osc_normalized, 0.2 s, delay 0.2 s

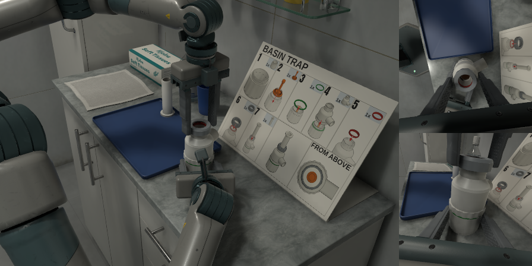R 519 -269 29, 67 67 -33, 71 -71 0, 71. L 519 -269 149, 0 0 -100, 96 -27 0, 64. Base. Camera -131 -787 660, 66 52 -54, 63 -77 2

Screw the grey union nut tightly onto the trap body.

[0.000, 0.000, 0.000, 0.000, 0.000, 0.000, 0.05, -0.005, -0.002, 0.000, 0.002, 0.001, 0.005, 0.06, 0.000, 0.000, 0.000]
